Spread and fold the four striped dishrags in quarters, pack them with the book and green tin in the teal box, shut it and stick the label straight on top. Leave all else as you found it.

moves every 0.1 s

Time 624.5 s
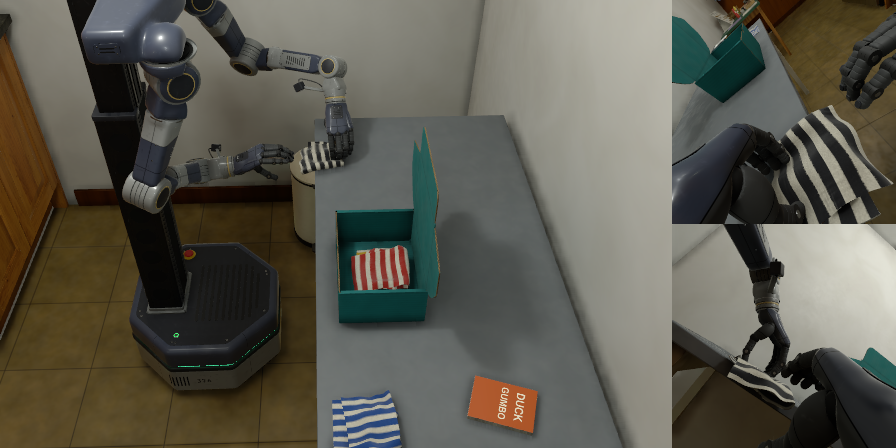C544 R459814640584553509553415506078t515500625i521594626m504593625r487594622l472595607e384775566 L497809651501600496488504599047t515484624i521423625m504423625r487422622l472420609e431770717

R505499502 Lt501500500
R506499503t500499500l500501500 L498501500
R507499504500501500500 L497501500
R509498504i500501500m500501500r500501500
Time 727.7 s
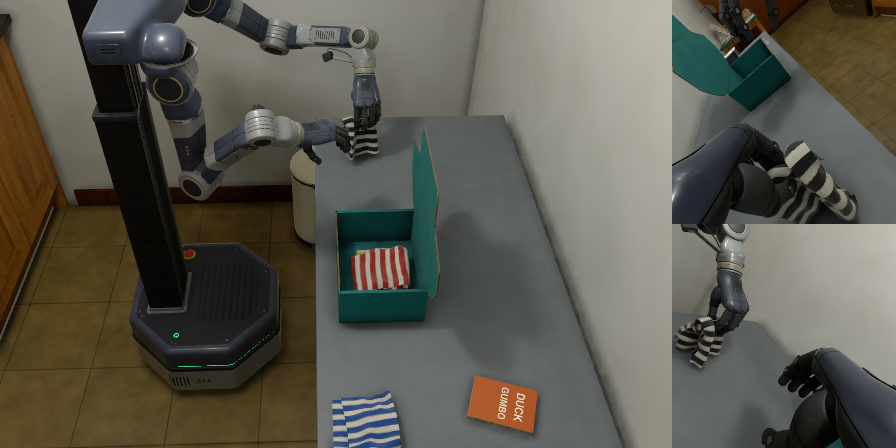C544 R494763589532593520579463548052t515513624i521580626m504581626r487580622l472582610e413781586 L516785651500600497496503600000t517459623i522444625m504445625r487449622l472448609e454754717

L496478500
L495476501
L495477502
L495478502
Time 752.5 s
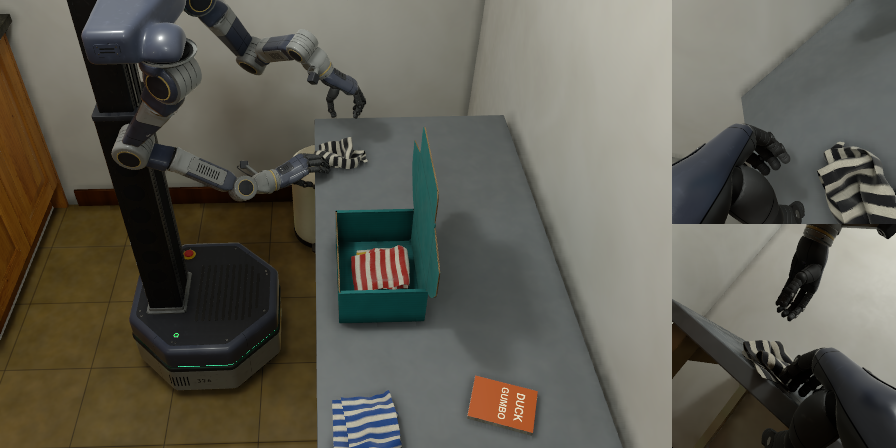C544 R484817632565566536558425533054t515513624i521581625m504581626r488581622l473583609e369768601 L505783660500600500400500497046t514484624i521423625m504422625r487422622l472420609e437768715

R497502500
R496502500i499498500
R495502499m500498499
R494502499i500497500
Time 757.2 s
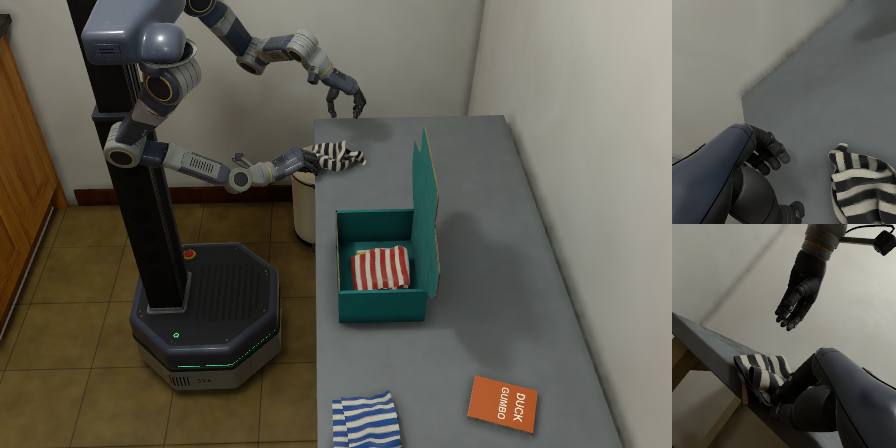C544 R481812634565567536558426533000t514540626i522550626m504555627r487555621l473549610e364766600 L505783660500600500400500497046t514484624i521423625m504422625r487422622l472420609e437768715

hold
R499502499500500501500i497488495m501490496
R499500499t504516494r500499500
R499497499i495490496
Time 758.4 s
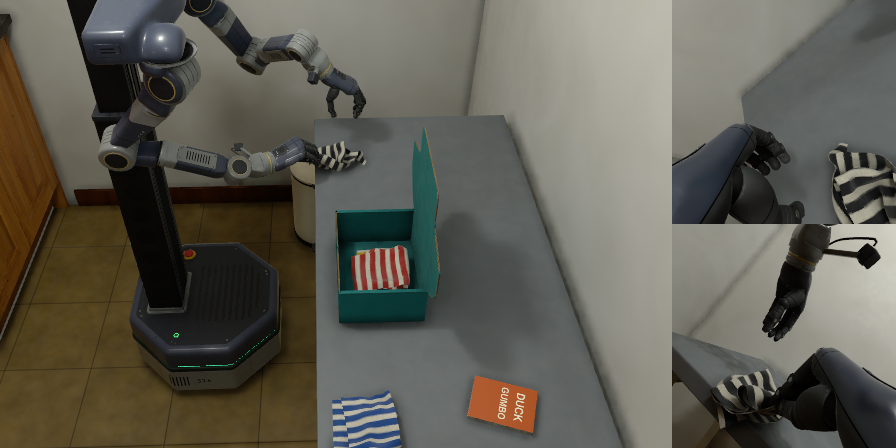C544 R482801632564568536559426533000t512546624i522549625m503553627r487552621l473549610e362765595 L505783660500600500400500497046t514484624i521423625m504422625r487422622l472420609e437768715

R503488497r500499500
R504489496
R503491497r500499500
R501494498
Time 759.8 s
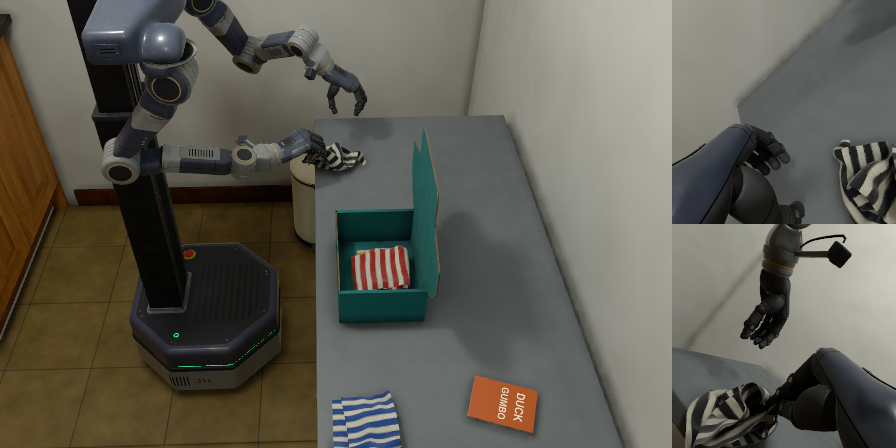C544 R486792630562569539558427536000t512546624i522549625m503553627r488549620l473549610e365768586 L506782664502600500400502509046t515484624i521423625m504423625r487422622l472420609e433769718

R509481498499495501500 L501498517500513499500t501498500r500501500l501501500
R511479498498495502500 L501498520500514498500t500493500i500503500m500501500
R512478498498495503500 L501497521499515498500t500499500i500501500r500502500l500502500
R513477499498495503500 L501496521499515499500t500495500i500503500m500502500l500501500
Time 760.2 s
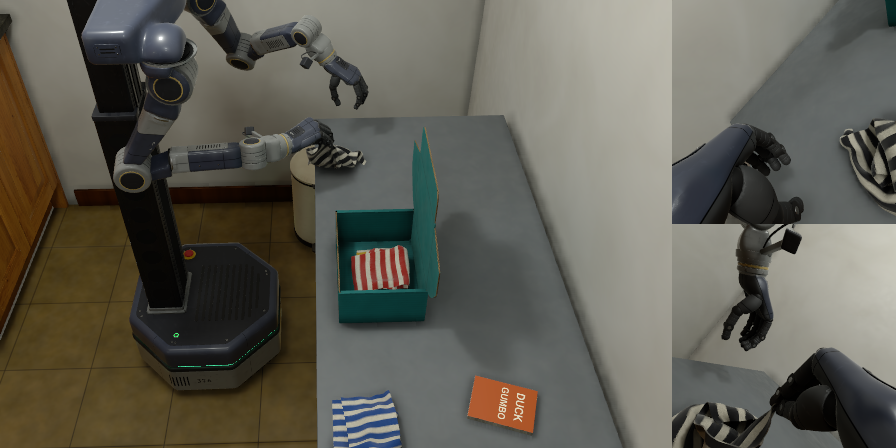C544 R491783629557571541557430542000t511546624i522549625m503551626r488549620l473549610e373773584 L507782672504600499405504530040t515479624i521425625m504424625r487423622l473421609e426769723

R514477499498495503500i498489495 L500496521500514499500t500502500i500500501m500501500l500501500e491494516
R514476500498495503500 L499496521500513498500i500499500e491494515
R514476501498496503500 L499496521499512498500i500499500
R515475502497496503500 L498495521499512499500
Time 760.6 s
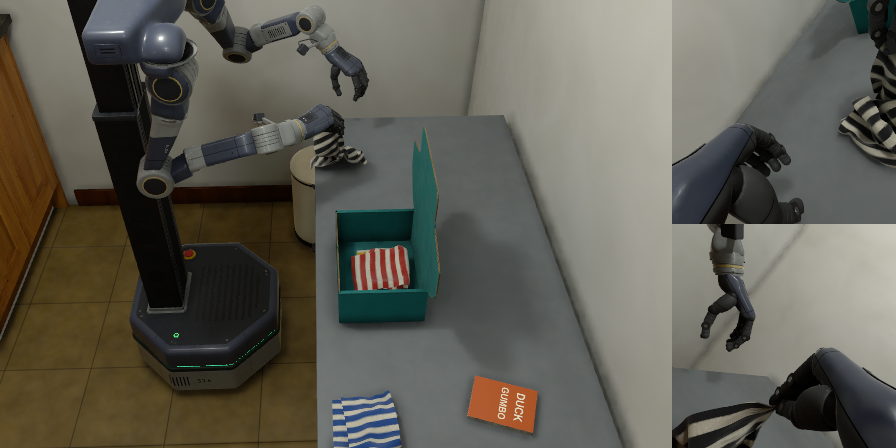C544 R497773630550575543557434549000t512547624i523549625m503552626r488549620l473549610e387778585 L507780682506600497413506549041t515481624i521425625m504425625r487424622l473422609e422767730

R516475503496496504500 L497494521500512499500
R517475504496496504500 L497494520500511499500
R517474505496496504500 L498494520499511499500
R517474506496496505500 L497494520499511499500
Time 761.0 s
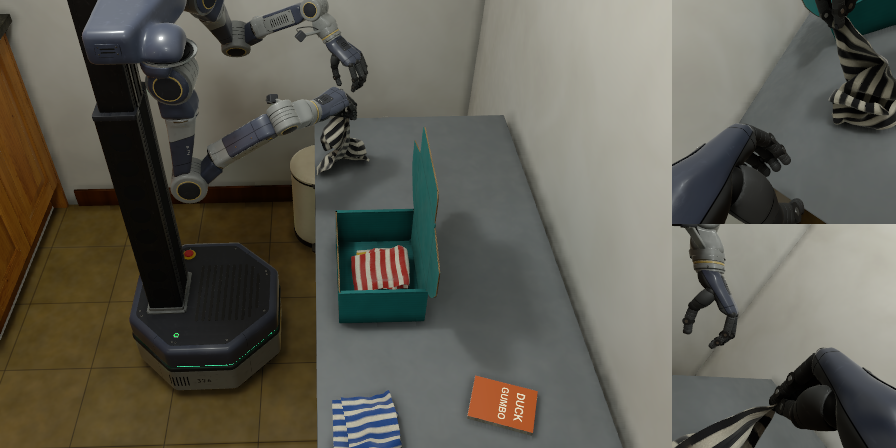C544 R505762631543581541558441557000t512547624i523549625m503552627r488549620l473549610e409781584 L507778691507600495423508564042t515481624i521425625m504425625r487424622l473422609e420764734

R517474507496497505500 L496494519499510499500
R516474508496498504500 L497495517499509499500
R515474508496498504500 L497495517499509499500
R516475507495499504500 L497495515499509499500e500491510
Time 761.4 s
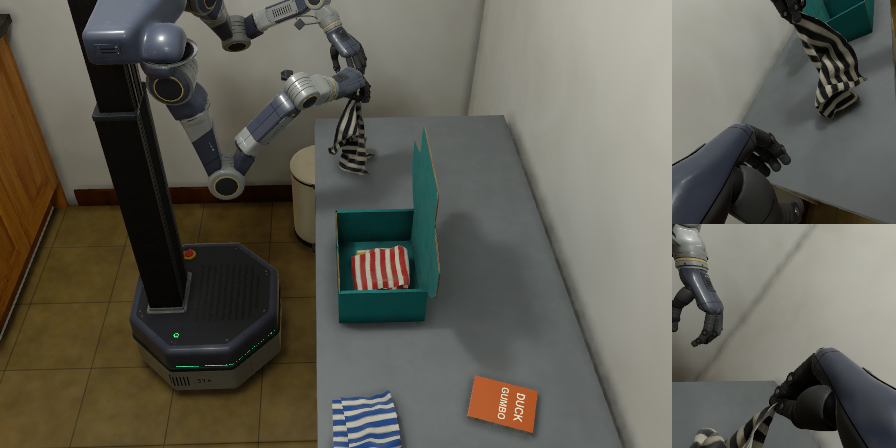C544 R513751635535586537560450562000t512547624i523549625m503552627r488549620l473549610e432777584 L506775699508599492434511574042t515481624i521425625m504425625r487424622l473422609e419761738

R516475508495500504500 L497496514499509499500
R515475509496500504500 L497496514498508499500
R514475509496500504500 L497496513498507499500
R513477509496500503500 L497497511499507499500
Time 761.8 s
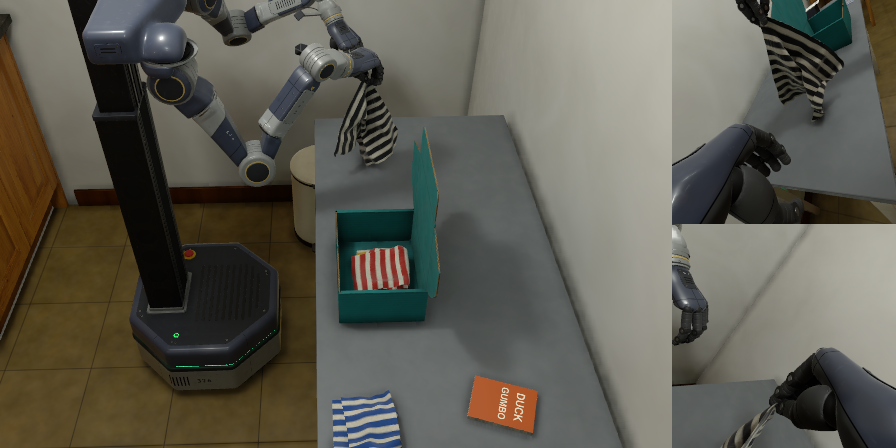C544 R520741638529591530563458566000t512547624i523549625m503552627r488549620l473549610e450768585 L505774706508599489444514582042t515481624i521425625m504425625r487424622l473422609e420758741

R511480508497500503500 L497497508499506499500
R509483507497500502500 L498497506498504499500
R507486506498500502500 L498498505498503499500
R505490503498500501500 L498498504499503499500
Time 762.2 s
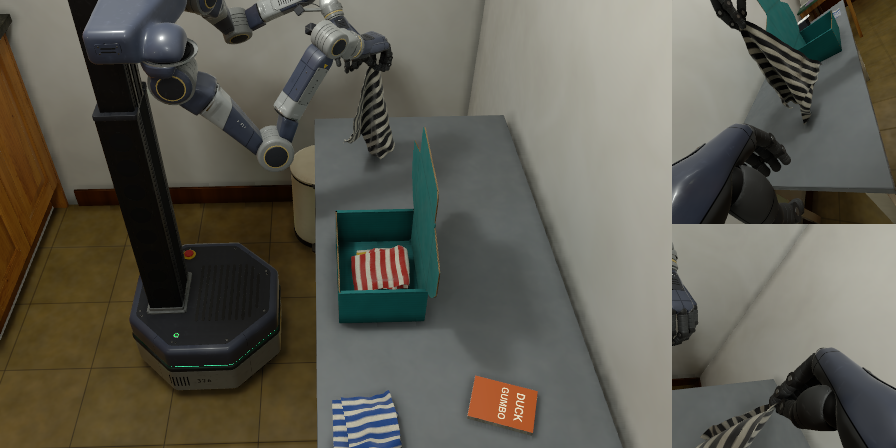C544 R524733642524593526564464568000t512547624i523549625m503552627r488549620l473549610e461759588 L505773709509599485450517585042t515481624i521425625m504425625r487424622l473422609e420757742

R503493501499500501500
hold
hold
hold
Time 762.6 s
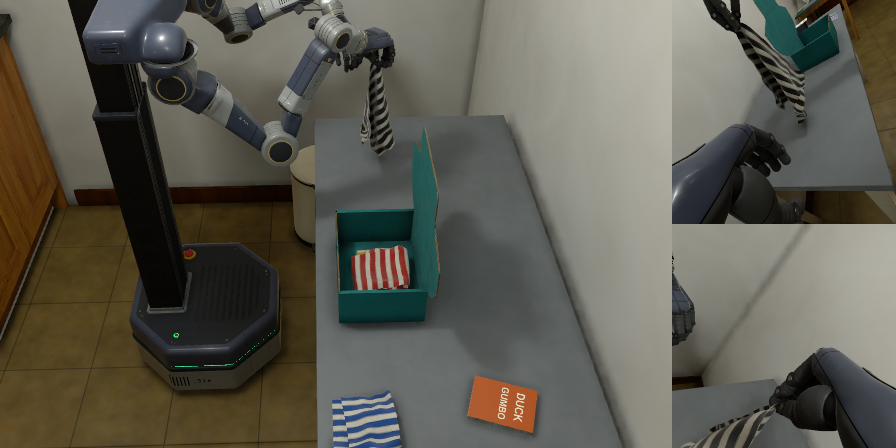C544 R525732643523594525565466568000t512547624i523549625m503552627r488549620l473549610e463757589 L504773710509598485452517586042t515481624i521425625m504425625r487424622l473422609e420757742

hold
hold
hold
hold
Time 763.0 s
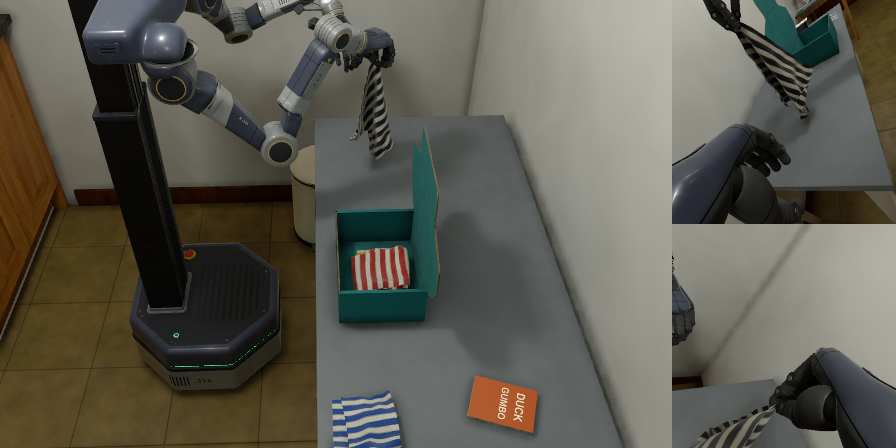C544 R525732643523594525565466568000t512547624i523549625m503552627r488549620l473549610e463757589 L504773710509598485452517586042t515481624i521425625m504425625r487424622l473422609e420757742

L498499499
hold
hold
hold
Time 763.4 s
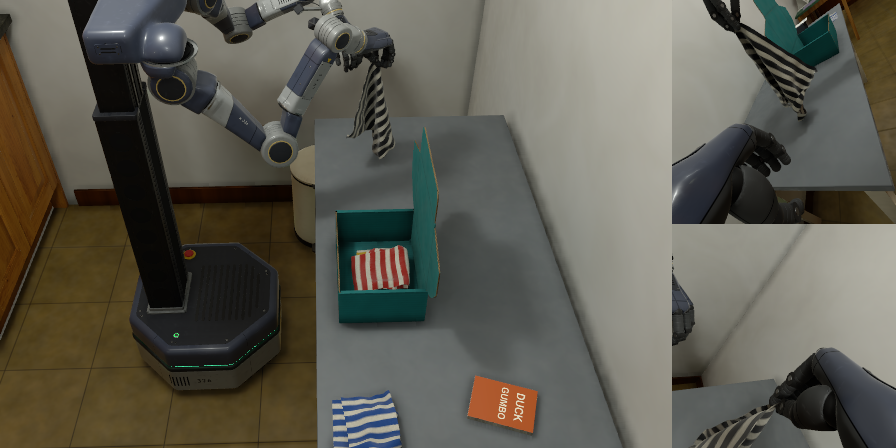C544 R525732643524594525565466568000t512547624i523549625m503552627r488549620l473549610e463757589 L504773710509598485452517586042t515481624i521425625m504425625r487424622l473422609e420757742

hold
hold
hold
hold
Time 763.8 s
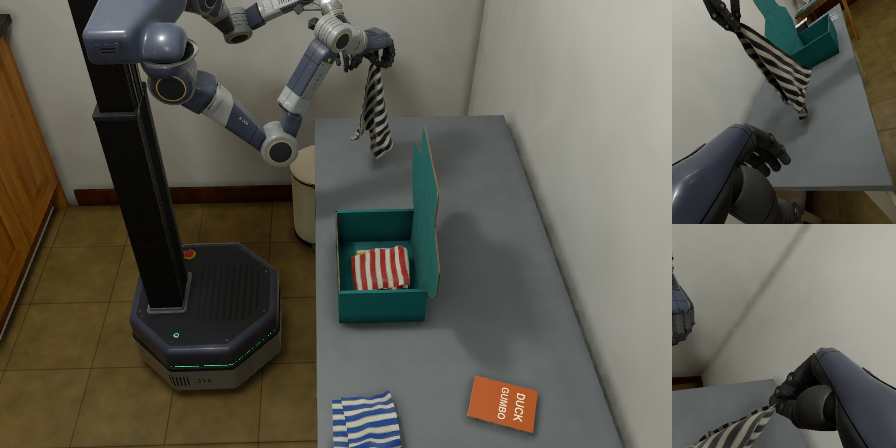C544 R525732643524594525565466568000t512547624i523549625m503552627r488549620l473549610e463757589 L504773710509598485452517586042t515481624i521425625m504425625r487424622l473422609e420757742

hold
hold
hold
hold
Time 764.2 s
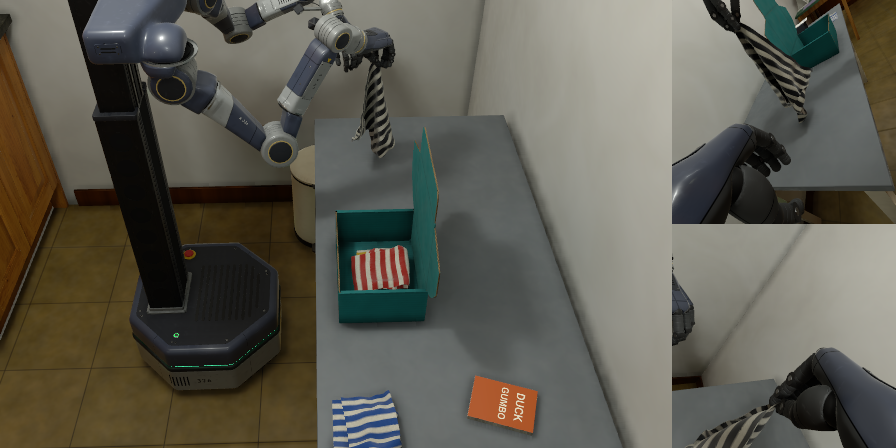C544 R525732643524594525565466568000t512547624i523549625m503552627r488549620l473549610e463757589 L504773710509598485452517586042t515481624i521425625m504425625r487424622l473422609e420757742

hold
hold
hold
hold
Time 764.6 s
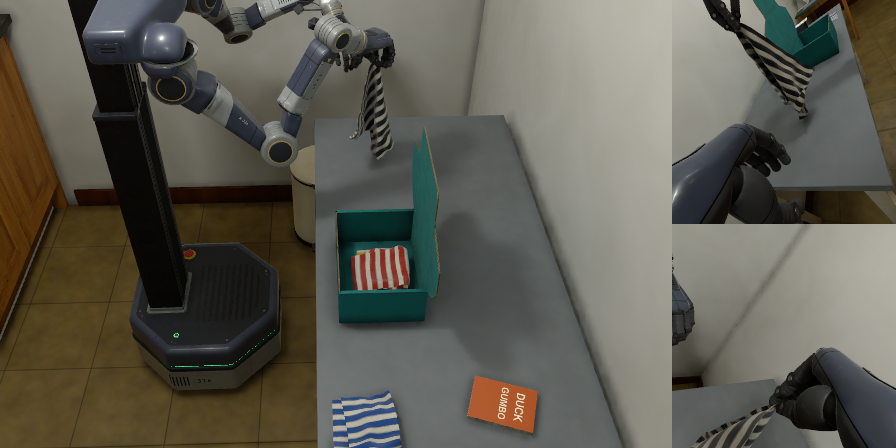C544 R525732643524594525565466568000t512547624i523549625m503552627r488549620l473549610e463757589 L504773710509598485452517586042t515481624i521425625m504425625r487424622l473422609e420757742

hold
hold
hold
hold
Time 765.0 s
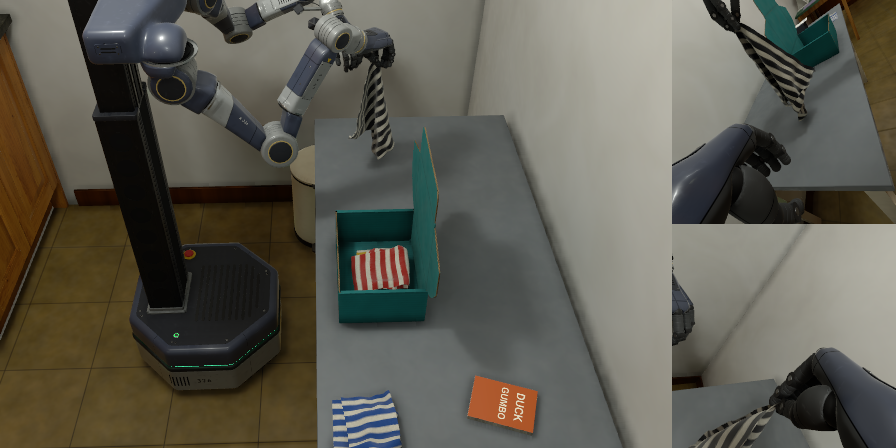C544 R525732643524594525565466568000t512547624i523549625m503552627r488549620l473549610e463757589 L504773710509598485452517586042t515481624i521425625m504425625r487424622l473422609e420757742

hold
hold
hold
hold
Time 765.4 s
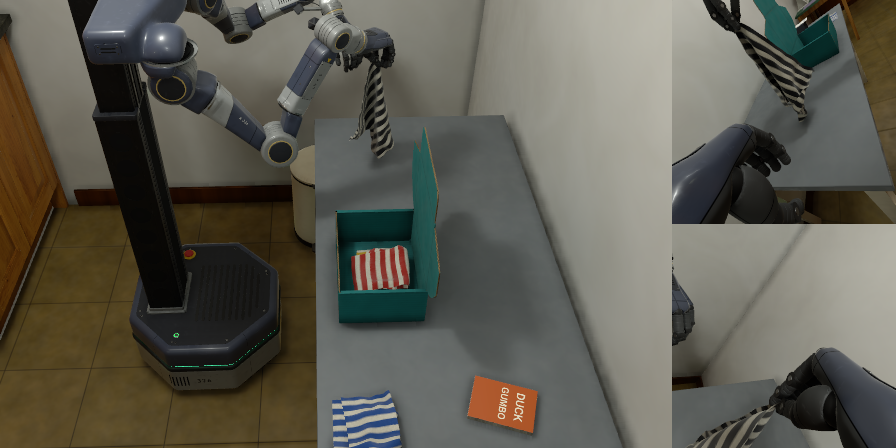C544 R525732643524594525565466568000t512547624i523549625m503552627r488549620l473549610e463757589 L504773710509598485452517586042t515481624i521425625m504425625r487424622l473422609e420757742

hold
hold
hold
hold
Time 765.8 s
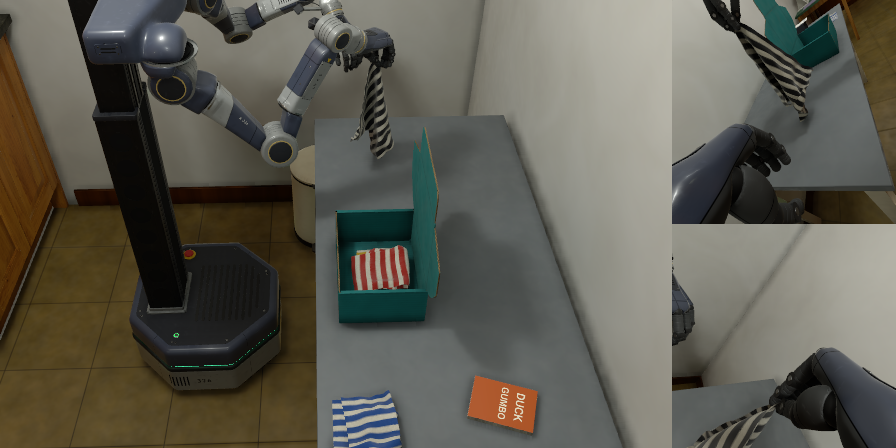C544 R525732643524594525565466568000t512547624i523549625m503552627r488549620l473549610e463757589 L504773710509598485452517586042t515481624i521425625m504425625r487424622l473422609e420757742

hold
hold
hold
hold
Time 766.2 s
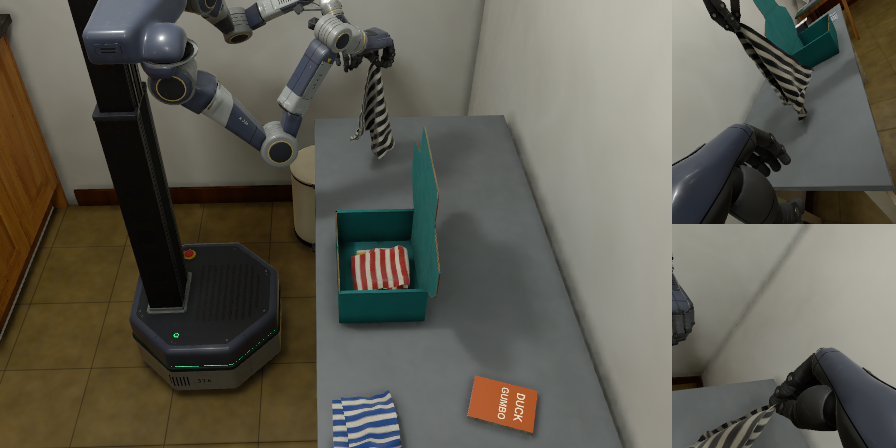C544 R525732643524594525565466568000t512547624i523549625m503552627r488549620l473549610e463757589 L504773710509598485452517586042t515481624i521425625m504425625r487424622l473422609e420757742

hold
hold
hold
hold
hold
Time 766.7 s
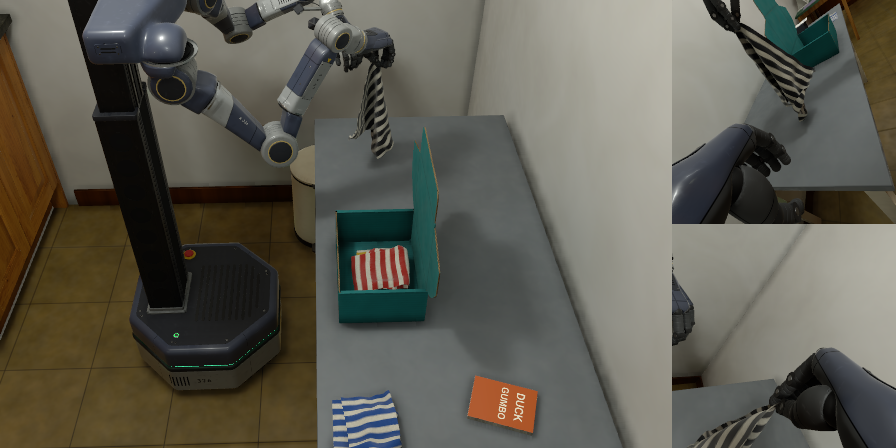C544 R525732643524594525565466568000t512547624i523549625m503552627r488549620l473549610e463757589 L504773710509598485452517586042t515481624i521425625m504425625r487424622l473422609e420757742

L498500496499499499500t500501500
L496500492497498498500t500502500i500499500m500499500r500499500l500499500
L493500489495496497500
L491501486494495496500t500502500i500498500m500498500r500498500l500498500
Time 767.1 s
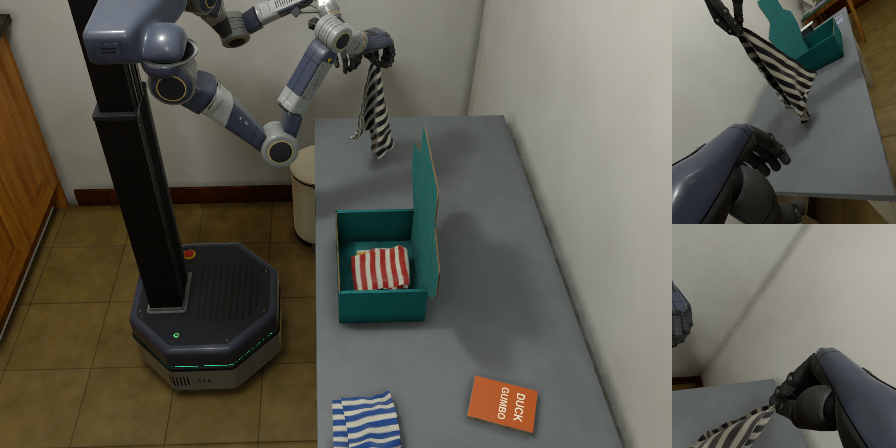C544 R525732643523594525565466568000t512547624i523549625m503552627r488549620l473549610e463757589 L503773707512597481449523583044t515483624i521424625m504424625r487424622l472422609e417761739

L489502482493493495500
L488502479492492494500t500502500i500497500m500497500r500497500l500497500
L488503476491491493500e475524467
L488503474491491493500t500503500i500497500m500497500r500497500l500497500e474525457
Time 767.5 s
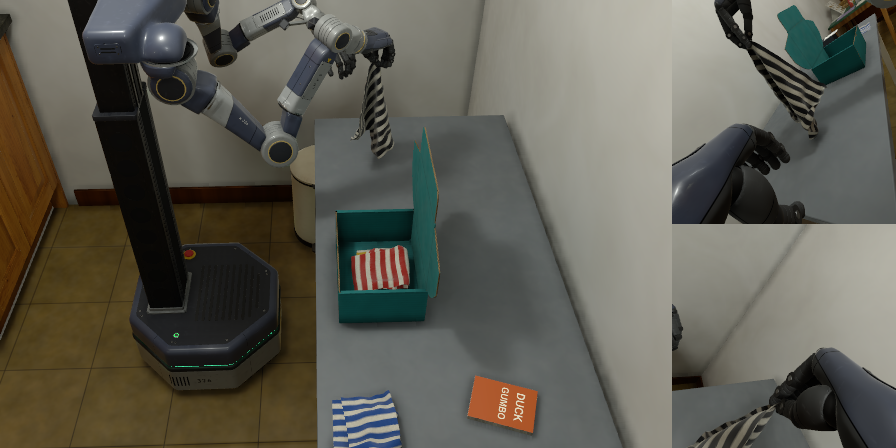C544 R525732643523594525565466568000t512547624i523549625m503552627r488549620l473549610e463757589 L499774698523593471443537573048t515484624i521421625m504421625r487421622l472419609e406771727

L488503474491491492500e477525444
L489504473491490492500t500503500i500498500m500498500r500497500l500498500e481523430
L491503474492491492500i500498500e490517419
L493502475493492492500t500501500i500499500r501500500e501506412
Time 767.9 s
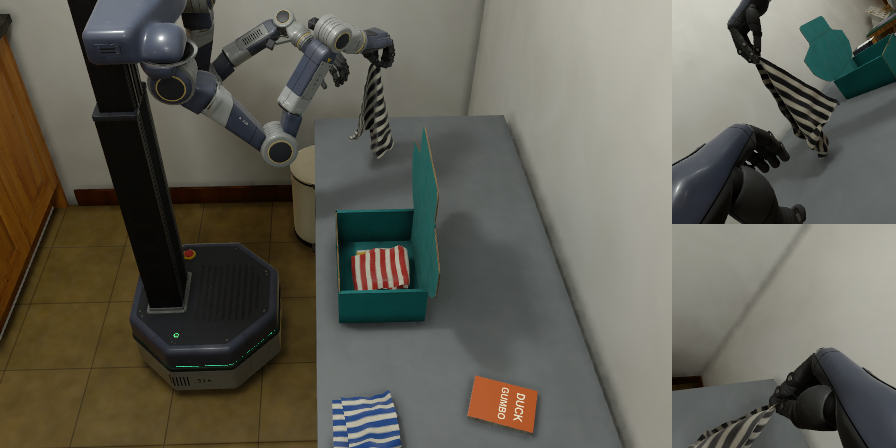C544 R525732643524594525565466568000t512547624i523549625m503552627r488549620l473549610e463757589 L495776686539584464439554558054t515487624i521419625m504419625r487418622l472416609e398781696

L494502475494492492500t500502500i500498500m500498500r500499500l500498500e504494410
L493505472493492492500t500501500i499500500m500499500r500500499l500499500e500483415
L494505471493491492500t500502500i500498500m500498500r500498500l500498500
L494505470493491491500t500501500i500499500m500499500r500499500l501500500
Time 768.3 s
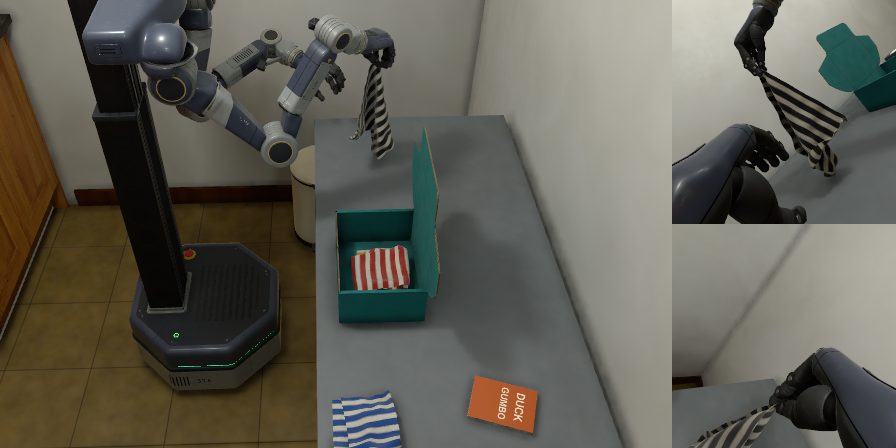C544 R526732642523594525565466568000t512547624i523549625m503552627r488549620l473549610e463757589 L493777675555574462439567543056t515489624i521418625m504418625r487417621l472415609e398774658

L495505471494491491500t500502500i500498500m500498500r500498500l500499500
L495506470494490490500t500501500i500499500m500499500r500499500
L496506470495490490500i500499500r500499500l500499500e487461459
L496506470495490490500e490462466
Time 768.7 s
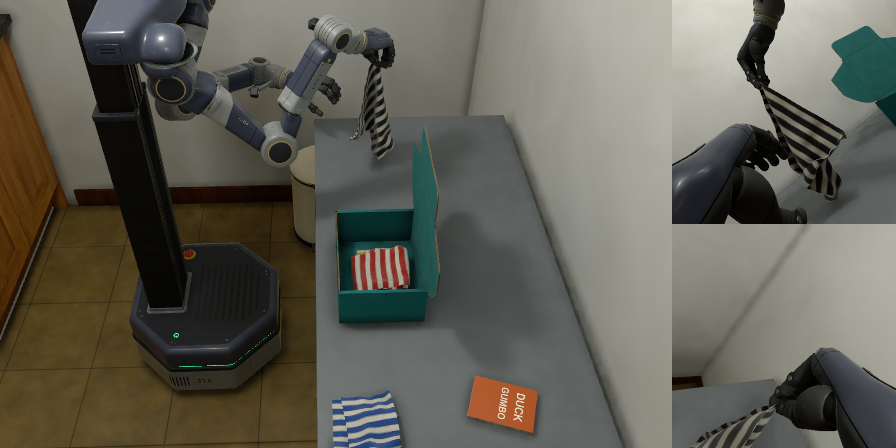C544 R525732642524594525565466568000t512547624i523549625m503552627r488549620l473549610e463757589 L492779662571561465445579528059t515490624i521416625m504416625r487416622l472413609e392757636

L496506469496489490500t500501500i500499500m500499500r500499500l500499500e491464473
L497507469497489490500e493468478
L498506469497490489500r500499500e494477486
L498506471497490489500e492486494
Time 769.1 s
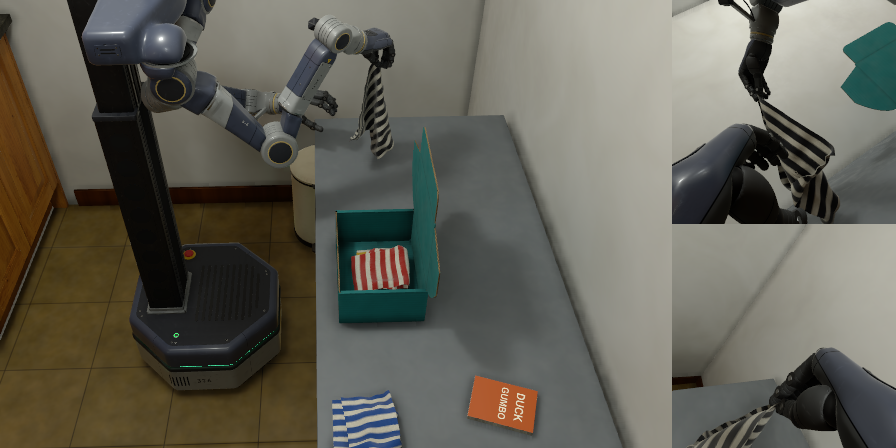C544 R525732642524594525565466568000t512547624i523549625m503552627r488549620l473549610e463757589 L491782648584547474455588514061t514491624i521415625m504415625r487415622l472412609e388743626

L498505475498491491500t501501500i500499500m500499500e491493499
L498505479499493493500e496496499
L499504484499494495500t500501500e500497498
L500502488499495496500e500499499
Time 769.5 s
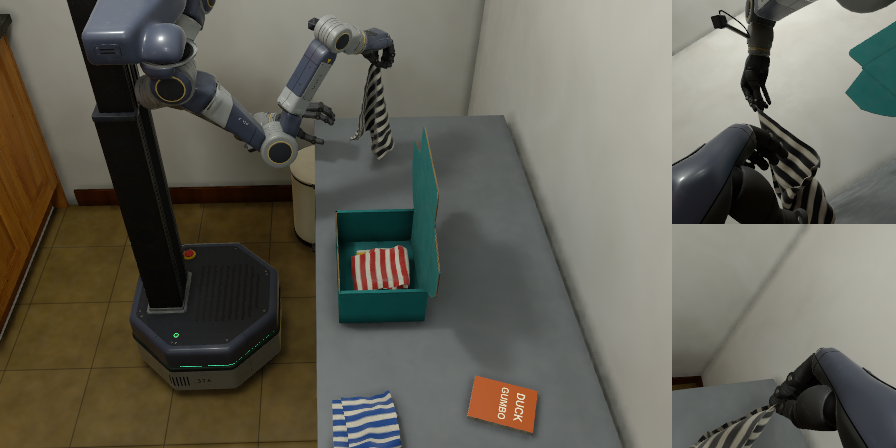C544 R525732642524594525565466568000t512547624i523549625m503552627r488549620l473549610e463757589 L491784638592537484464593506062t515491624i521415625m504415625r487415622l472412609e385740625

L499501493500497497500e500501501
hold
hold
hold
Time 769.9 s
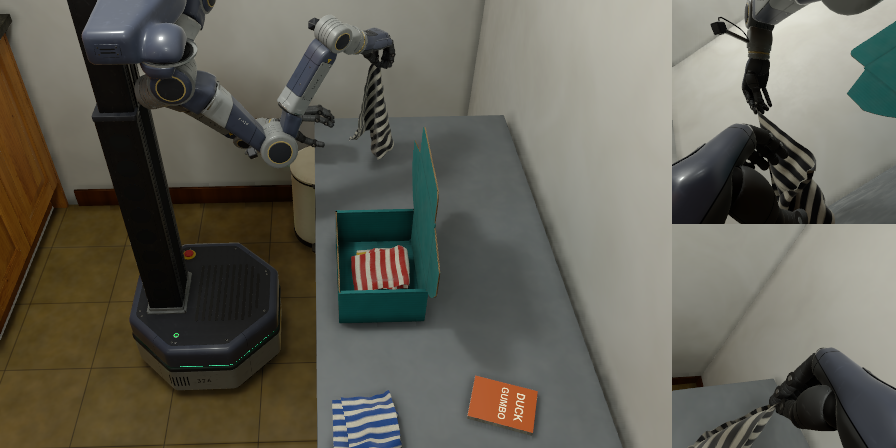C544 R525732642523594525565466568000t512547624i523549625m503552627r488549620l473549610e462757588 L491784637593534486466594505062t515492624i521415625m504415625r487415622l472412609e385740625

hold
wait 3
L499500501500501500500
hold
hold
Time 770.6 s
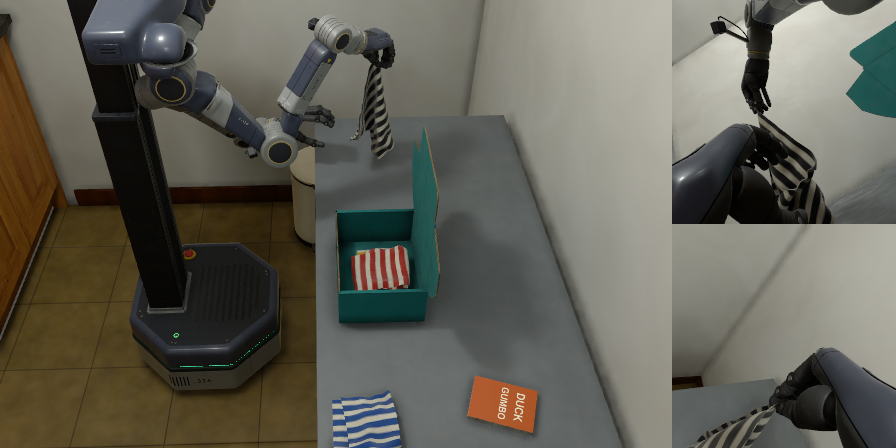C544 R525732642524594525565466568000t512547624i523549625m503552627r488549620l473549610e462757588 L491784637593534485466594506062t515492624i521415625m504415625r487415622l472412609e385741625

L500499500t500499500i500501500m500501500
L501500499500499499500
L503500499499499498500i500500499m501500500r500502500l500502500
L506500498499499497500t500494500i500502500m500501500
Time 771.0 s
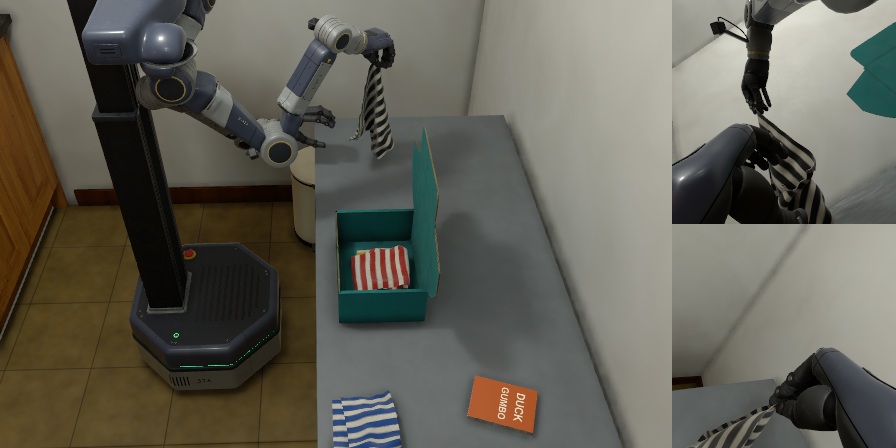C544 R525732642524594525565466568000t512547624i523549625m503552627r488549620l473549610e462757588 L492784636593533486467594505061t515491624i521415625m504415625r487415622l472413609e386741625

L509500497500499497500t500496500i500503500m500503500r500503500l500503500
L510500497500499496500t500497500m500501500
L511500497499499496500t500493500i500505500m500503500r500504500l500503500
L511500496499499497500t500499500i500501500m500500501
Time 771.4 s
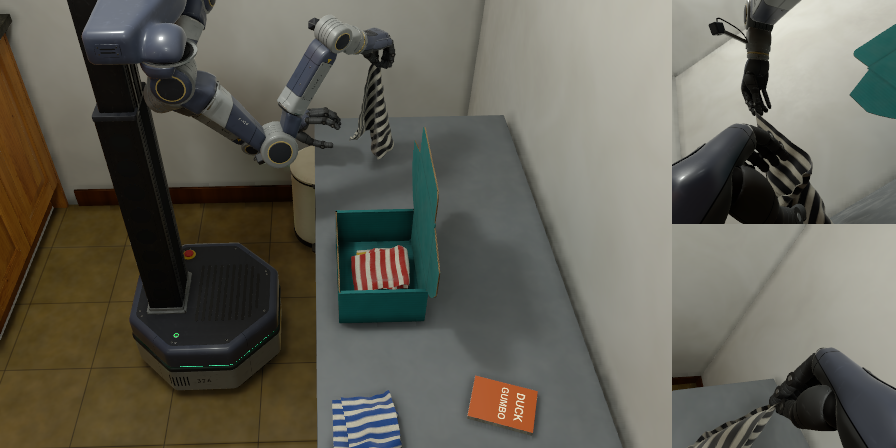C544 R525732642524594525565466568000t512547624i523549625m503552627r488549620l473549610e462757588 L497784635595528487473596504053t515486624i521419625m504417625r487418622l472417609e391744626

L511500497500499497500t500495500i500503500m500502500r500504500l500504500
L511500498500499497500t500499500i500503500m500503500
L512500498t500498500i500502500m500501500r500504500l500504500
L512500498t500493500i500504500m500502500
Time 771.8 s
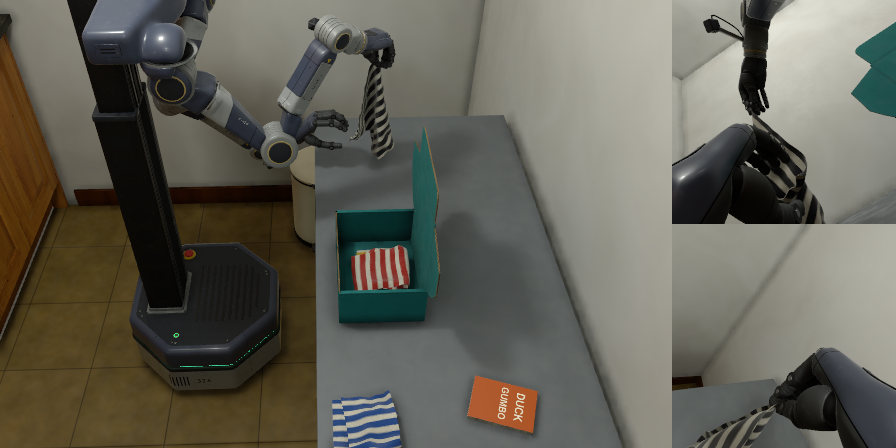C544 R525732642524594525565466568000t512547624i523549625m503552627r488549620l473549610e462757588 L502784633596524489476597503047t515483624i521422625m504420625r487423622l472421609e396746626

L512499499t500496500i500505500m500505500r500504500l500504500
L511499499t500498500
L511499500t500499500i500504500m500505500r500504500l500504500
L511499500m500505500
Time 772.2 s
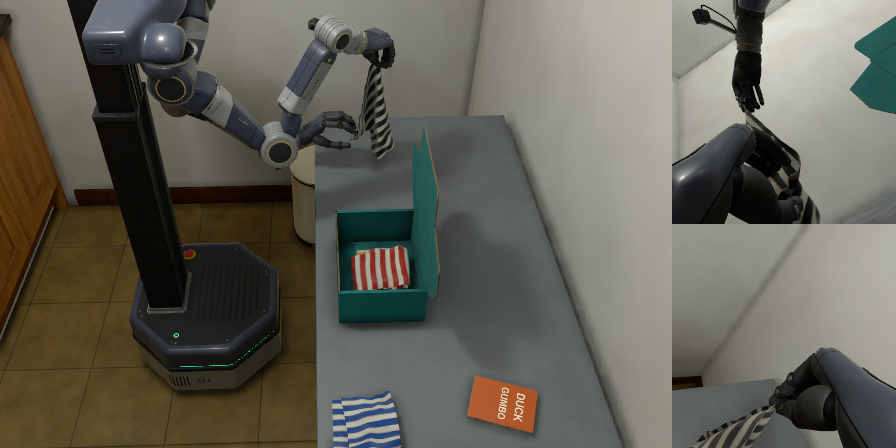C544 R525732642524594525565466568000t512547624i523549625m503552627r488549620l473549610e462757588 L508784633596524489476597503038t515479624i521428625m504425625r487427622l472425609e400747626

L510498500t500498500i500501500m500501500r500503500l500502500
L507498500t500492499i500503500m500501500
L504499501t500499500i500501500m500501500r500504500l500504500
Lt500495499i500504499m500503499r500505500l500505500
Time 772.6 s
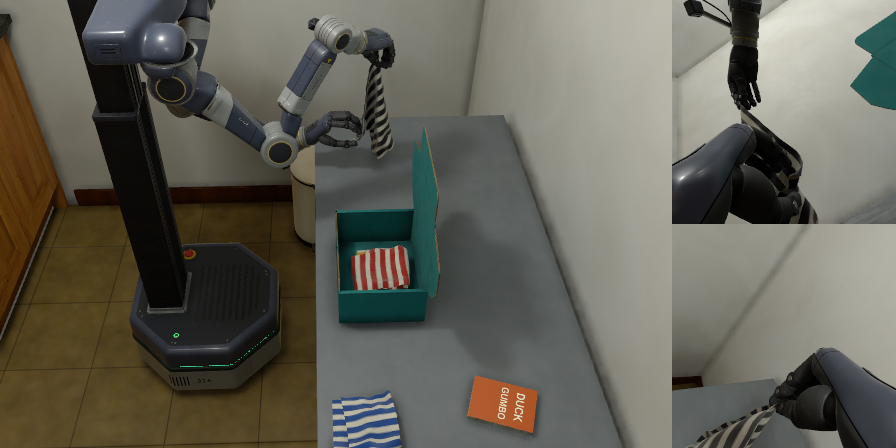C544 R525732642524594525565466568000t512547624i523549625m503552627r488549620l473549610e462757588 L512784632596524489476597503030t515474624i521430625m504427625r487430622l472428609e403747627

Lt500503500i500499500m500503500r500499500l501500500
Li500499500
Ll500497500
hold
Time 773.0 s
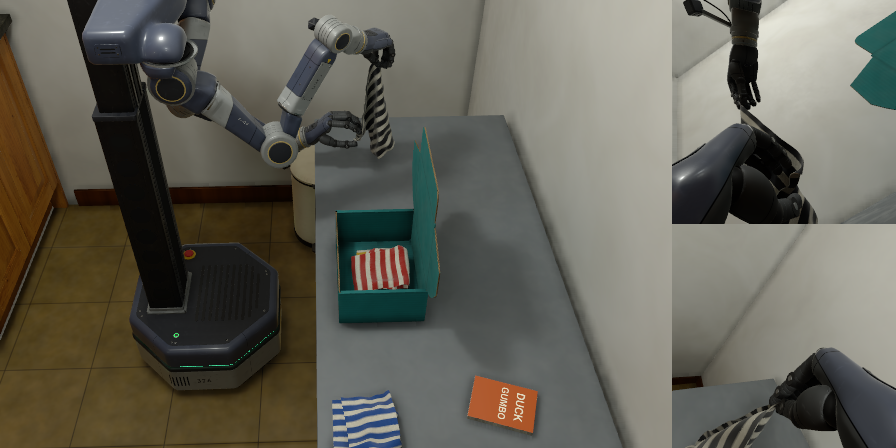C544 R525732642524594525565466568000t512547624i523549625m503552627r488549620l473549610e462757588 L512784633596524489476597503032t515476624i521430625m504430625r487430622l472428609e403747627

hold
hold
L500499500499500498500t500499500m500502500r500502500l500502500
L501498500499500496500t500498500m500501500r500505500l500505500
L501497501499499496500t500493499i500503499m500502499r500505500l500505500
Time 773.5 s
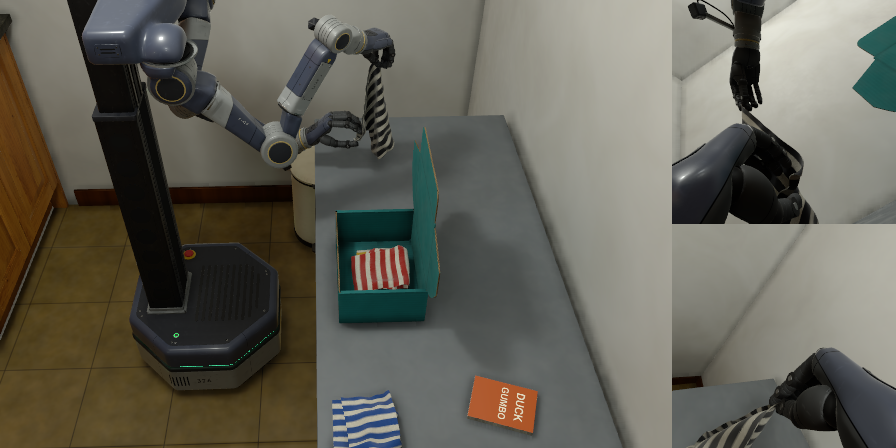C544 R525732642524594525565466568000t512547624i523549625m503552627r488549620l473549610e462757588 L513783632597521489479598502030t515475624i521430625m504431625r487433622l472431609e404748627

L500498502499500497500t500496500i500506500m500505500r500505500l500505500
L500498501500500496500i500508500r500504500l500504500
L501498501500500496500t500495501i500505501m500504501r500505500l500506500
L501497501499500496500t500498501i500503501m500505500r500505500
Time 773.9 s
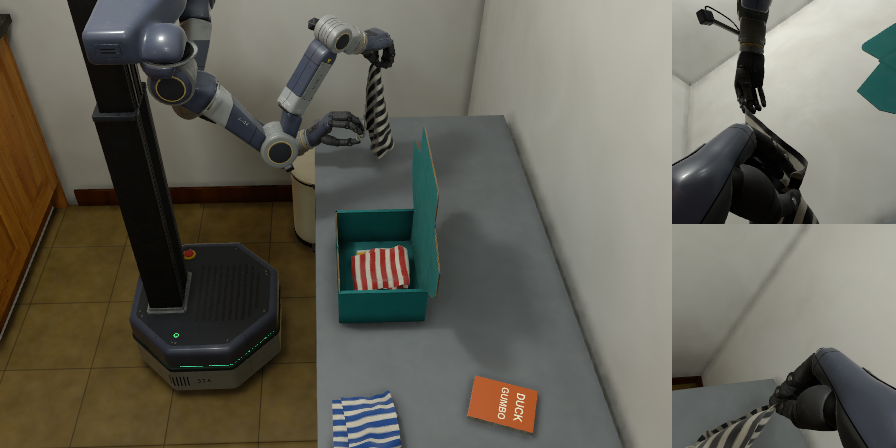C544 R525732642524594525565466568000t512547624i523549625m503552627r488549620l473549610e462757588 L513782633598515489485599501018t515469624i521437625m504437626r487439622l472437609e406750628

L500498500499500496500t500497500i500504500m500505500r500505500l500506500
L500498500500500496500t500495500i500506500m500506500r500505500l500506500
L501498501500500497500i500506500m500505500r500505500l501506500
L500498501t500496500i500506500m500506500r500505500l501506500
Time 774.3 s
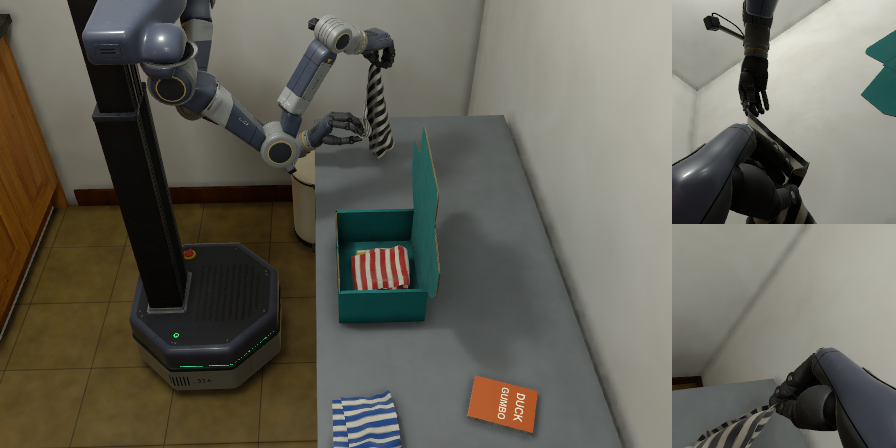C544 R525732642524594525565466568000t512547624i523549625m503552627r488549620l473549610e462757588 L514781633599510489490599501006t515465624i521444626m504444626r487445622l472444609e408751630

Lt500495500i500506500m500506500r500506500l500506500
Lt499495500i500506500m500506500r500506500l500506500
Lt499495500i500507499m500506500r500506500
Lt500494500m500505499
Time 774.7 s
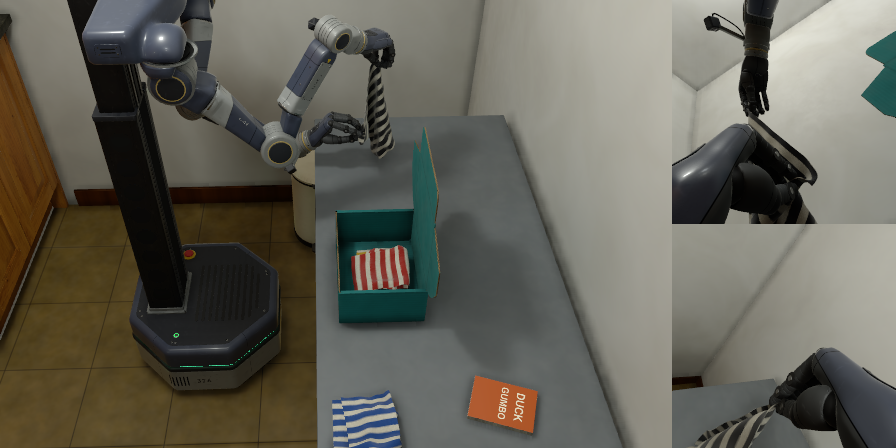C544 R525732642524594525565466568000t512547624i523549625m503552627r488549620l473549610e462757588 L514781633599510489490599501000t515463625i521449626m504450627r487452622l472451610e408751630

Lt500493499i500504499m500502499
Lt501488497i499507498m500504498
Lt502482493i499511496m501506497
Lt502478491i498514494m501507496
